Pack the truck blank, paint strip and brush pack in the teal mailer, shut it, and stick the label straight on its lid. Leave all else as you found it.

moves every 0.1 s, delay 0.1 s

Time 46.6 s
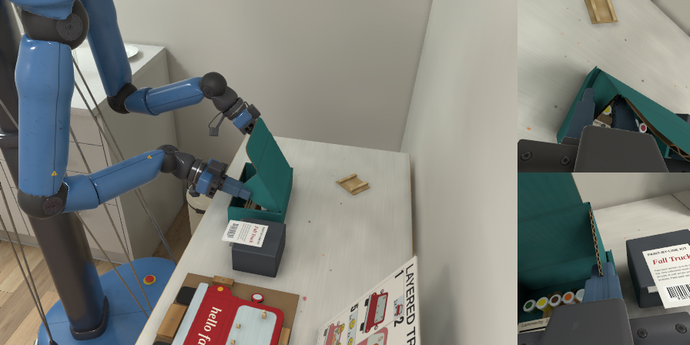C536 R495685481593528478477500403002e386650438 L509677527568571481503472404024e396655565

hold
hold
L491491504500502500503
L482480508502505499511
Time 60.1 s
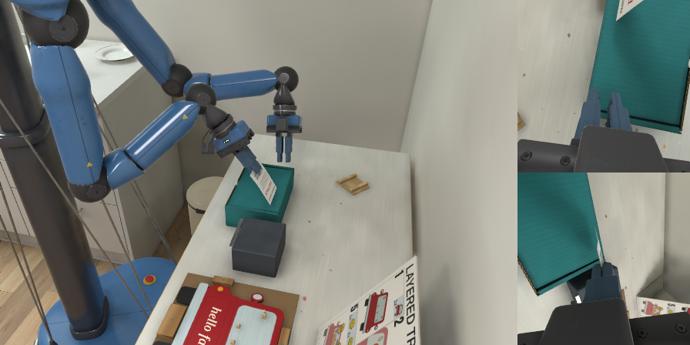C536 R501671491557581484578441479000e405656459 L520686521498586449404512524013e442640561

R507509538501499502500
R504507522
R500503507501500501500
R499500500
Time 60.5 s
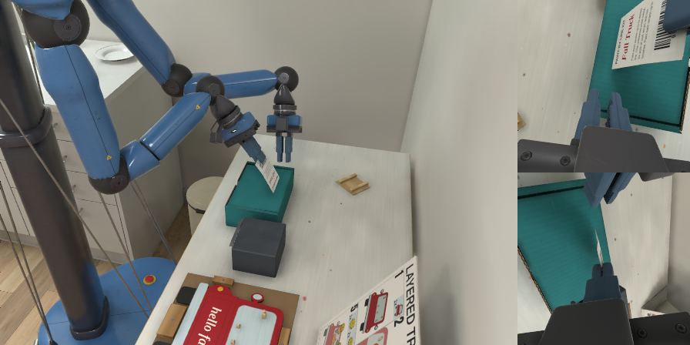C536 R504674505555582485579443479000e414655466 L520686521498586449404512524013e442640561

hold
hold
hold
R500507500 L498500499500501500500
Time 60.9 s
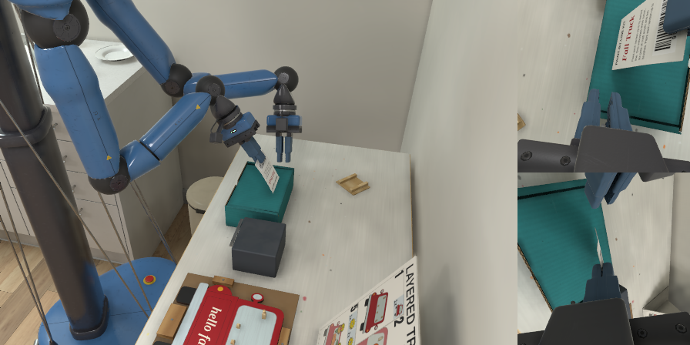C536 R504673504555582485579443478000e414655466 L520685521498586449404512524013e442640561

R499513500 L496500497500503500500
R495514501 L496500493
R491514502 L497501489
R490518502 L496503485
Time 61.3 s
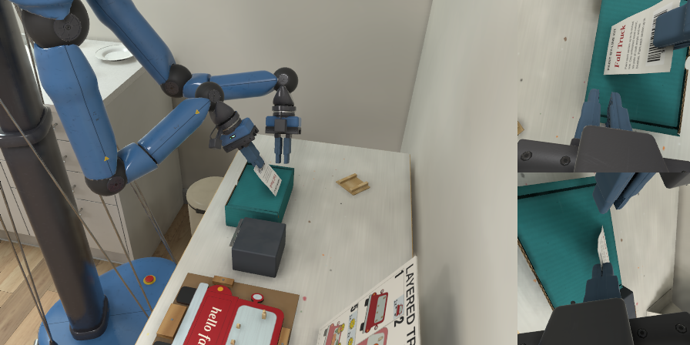C536 R502680505555582485579443478000e412655464 L519686518497586449404512526013e441640560

R491520502 L495504481
R491518502 L494505478
R491514502 L493507475
R493513501 L493509474
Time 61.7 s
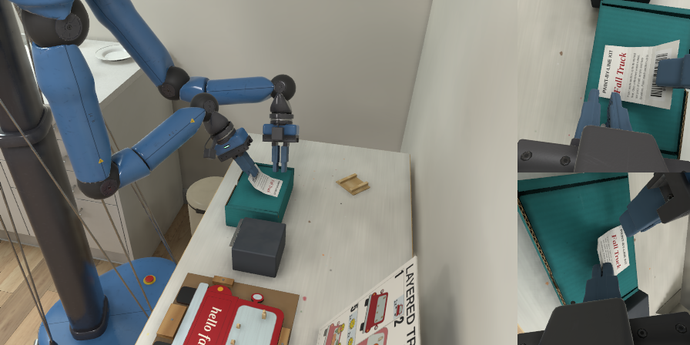C536 R498687506555582485579443478000e409656461 L516688509497586449404512526013e440641556

R496512501500500500513 L493510476
R498508500 L495511483
R499504500 L498511491
L499507496
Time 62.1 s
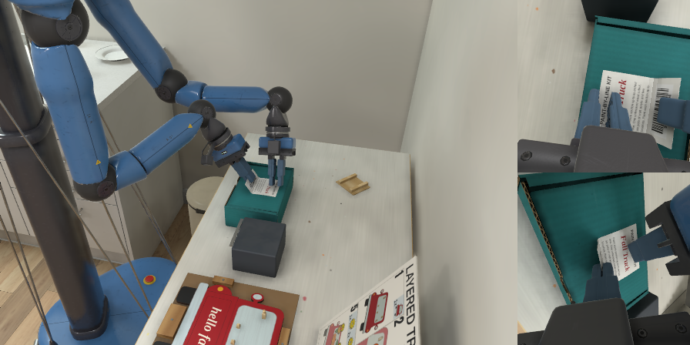C536 R497691506555582485579443478000e408656460 L514692501497586449404512526014e439641553

hold
R501498501
hold
hold
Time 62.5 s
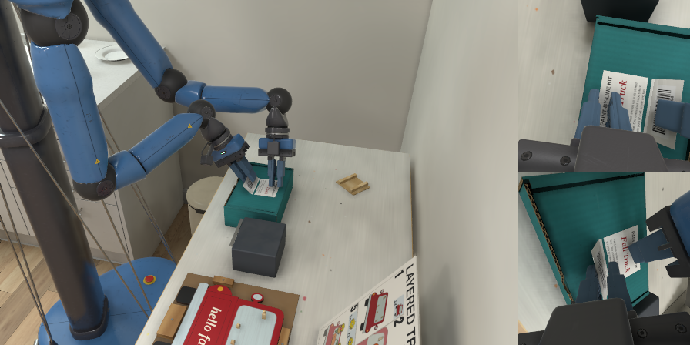C536 R496691506555582485579443478013e408656460 L514692501497586449404512526013e439641553

hold
hold
R496496500
R491492499500500500503
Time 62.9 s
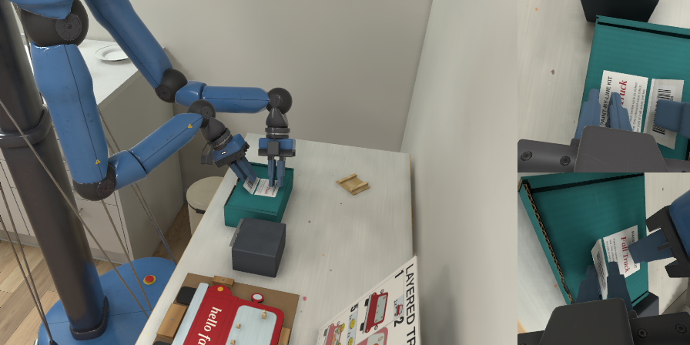C536 R496691506555582485579443478013e408656460 L514692501497586449404512526013e439641553

R488488494
R485481487500500500511
R486477477
R489476468500500501518
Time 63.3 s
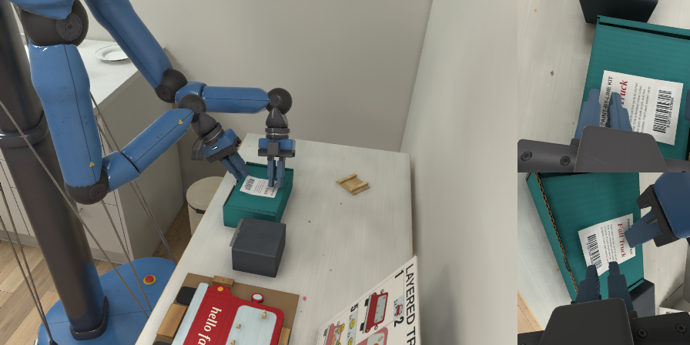C536 R490684502556582485579442479022e404655457 L514692501497586449404512526013e439641553

R493475463
R496476460500500500508
R498477459
R499479462
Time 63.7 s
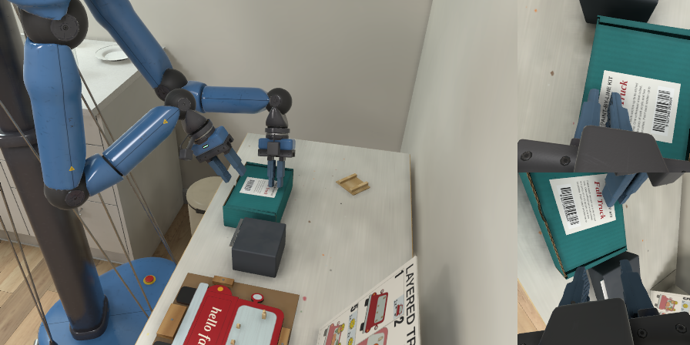C536 R487672484555582486579443479040e393654450 L514692501497586449404512526013e439641553

R500488477499501500500
hold
R502500500
hold
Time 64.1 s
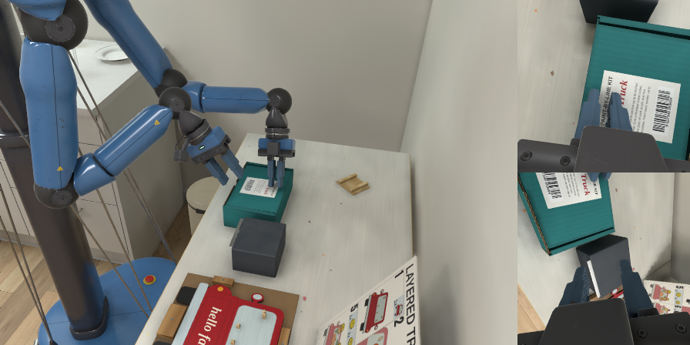C536 R486669478555582485579443478040e391653451 L514692501497586449404512526013e439641553

hold
hold
R502501500
R503501500
hold
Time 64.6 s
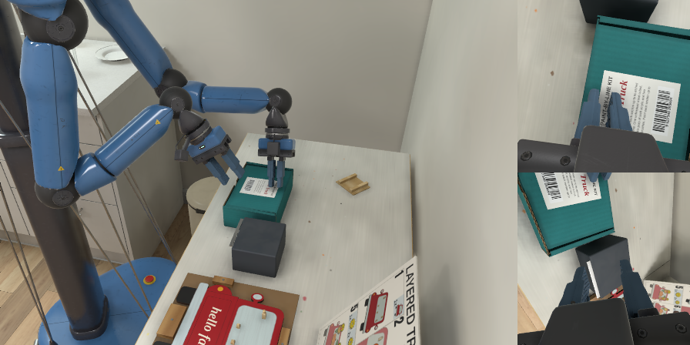C536 R487669478555582485579443478040e391653451 L514692501497586449404512526013e439641553

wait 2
L501500500
L498496500502500499500
L486497501507500498500
L474501502512500497500
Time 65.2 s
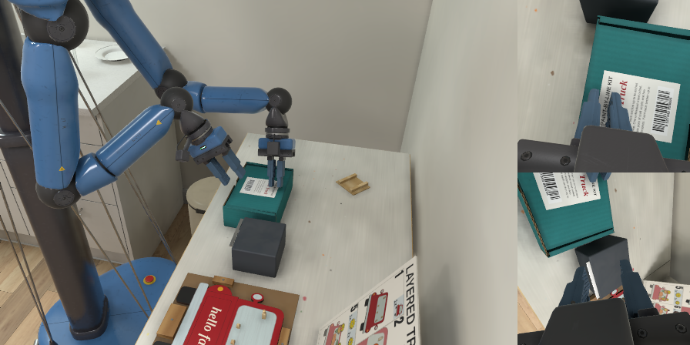C536 R487669478555582485579443478040e391653451 L514692501497587450404512526013e438641553

L480505502510500497500
L492507501
L500505500
hold
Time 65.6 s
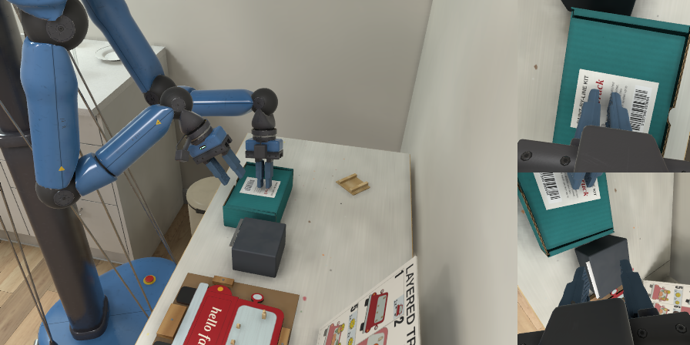C536 R487668478555582485579443478040e391653451 L506693501501592461405512528013e431645552

L500499500
L498495501501500500500
L485497504507499498500
L473502507513498496500
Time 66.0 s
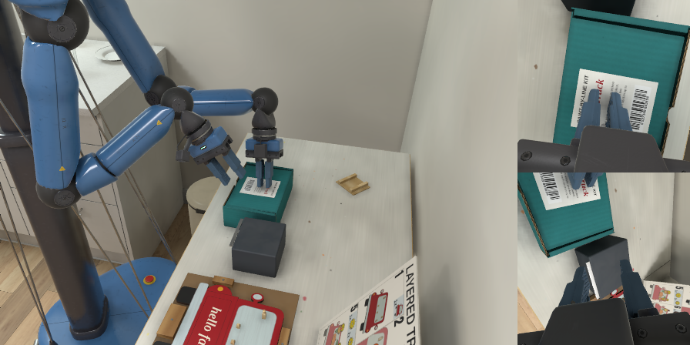C536 R487669478555582485579443478040e391653451 L505692502501593463405512528013e429646552

L479506505509499497500
L492507502503500499500
L500505500
L501504500
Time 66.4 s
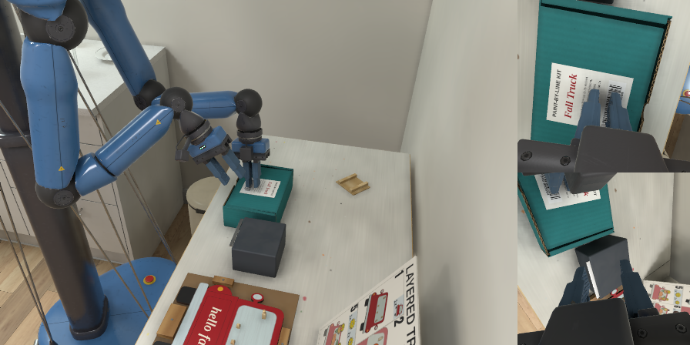C536 R487669478555582485579443478040e391653451 L498694504505596473405513528013e423648552

R501501500 L501504500
hold
hold
hold
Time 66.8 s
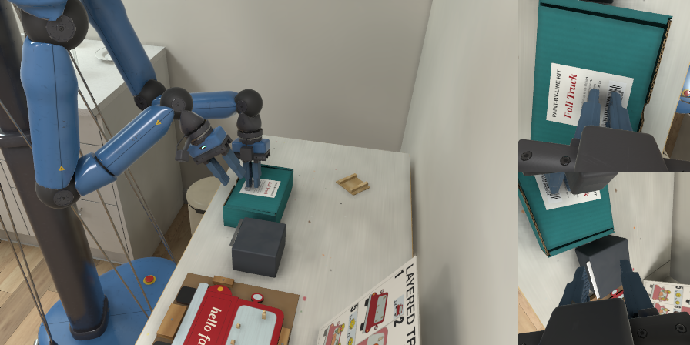C536 R487669478555582485579443478040e391653451 L498694504504596474405512528013e424648552

L505487508500500500505
L509470517500500500515
L513465526
L515471533500500500526
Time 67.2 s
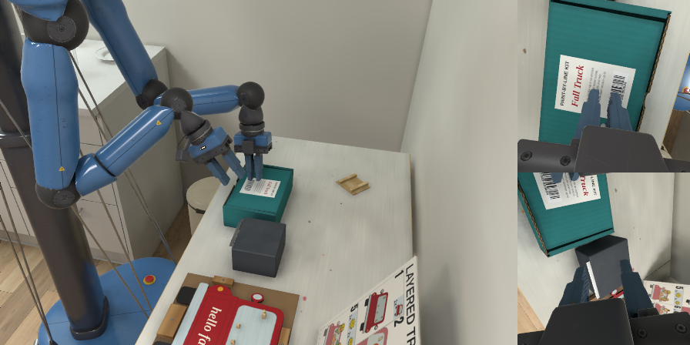C536 R487669478555582485579443478040e391653451 L501686509505596474405512528013e426648554

L516476538
L517480540500500500520
L518483540
L517486537
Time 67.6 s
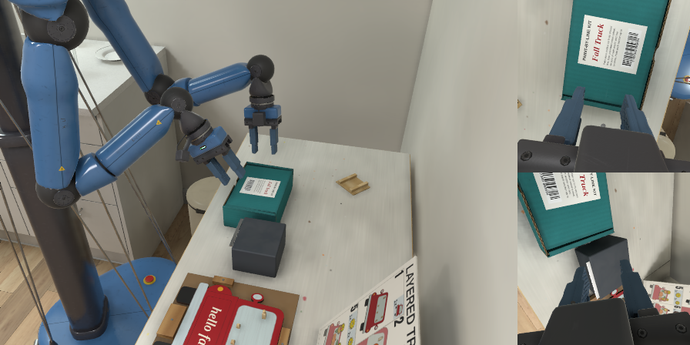C536 R487669478555582485579443478040e391653451 L507677523505596473405512528050e431646557

L510492522
L503497507
hold
hold
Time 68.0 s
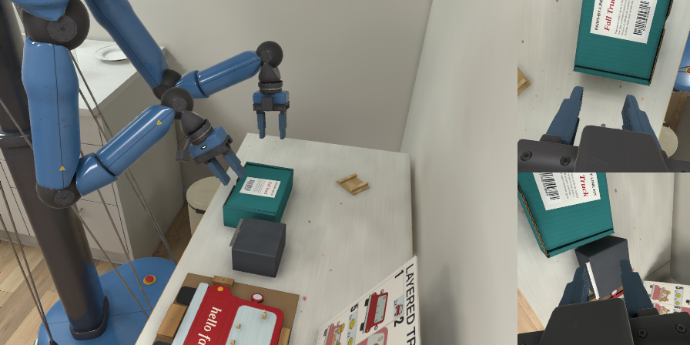C536 R487669478555582485579443478040e391653451 L512673534505596473405512528050e435644560

hold
hold
hold
hold
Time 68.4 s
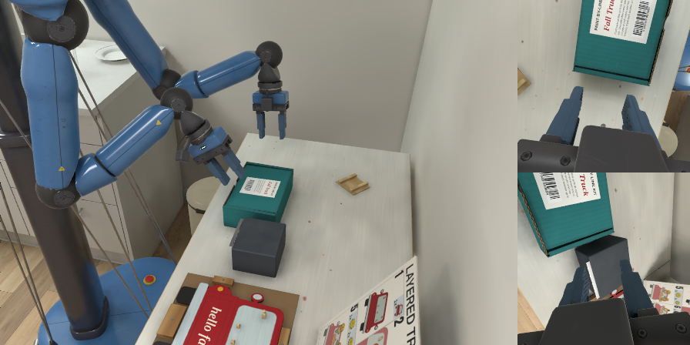C536 R487669478555582485579443478040e391653451 L512673533505596474405512528050e435644560

hold
L500499500
hold
hold
hold
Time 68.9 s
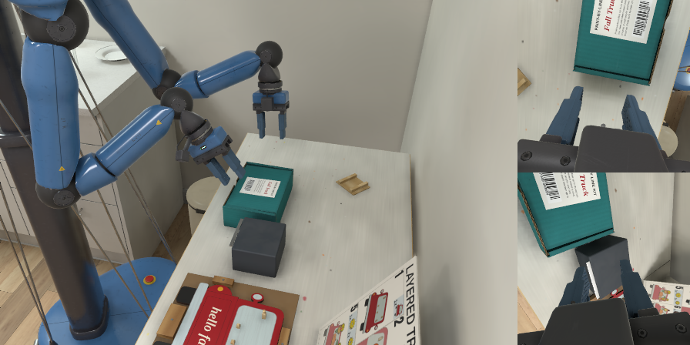C536 R487669478555582485579443478040e391653451 L512672533505596474405512528050e435644560

hold
hold
hold
hold
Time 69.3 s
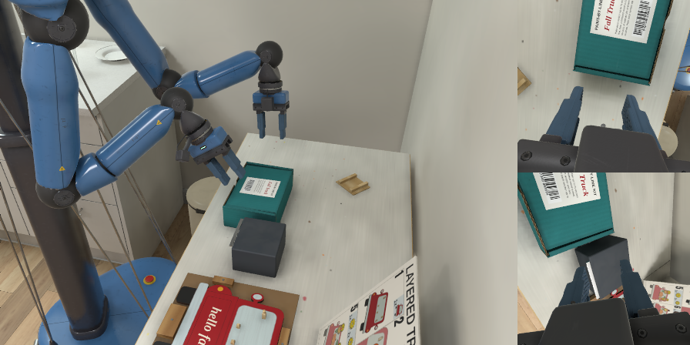C536 R487669478555582485579443478040e391653451 L512672533505596474405512528050e435644560

hold
hold
hold
hold
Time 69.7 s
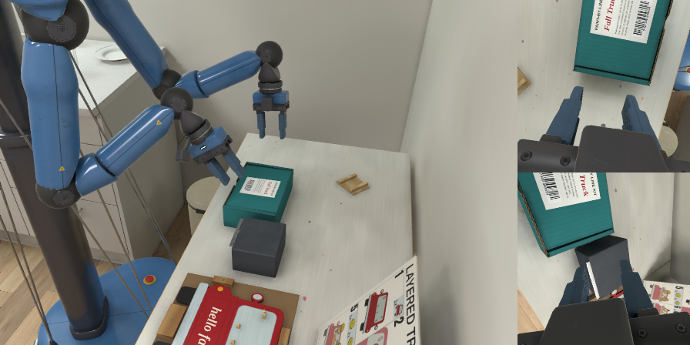C536 R487669478555582485579443478040e391653451 L512672533505596474405512528050e435644560

done
